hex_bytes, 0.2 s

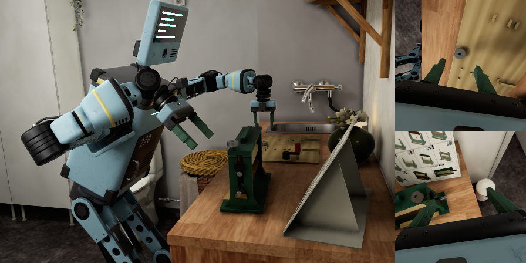R -4 241 1024, 65 71 -26, -38 0 -93, 110. L 296 388 1846, 0 100 0, 96 0 -29, 63. Base. Camera 1381, -1 21 98, 100 6 0

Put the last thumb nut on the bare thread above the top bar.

8008008008008008000007F680A89F8008008006CF800800800
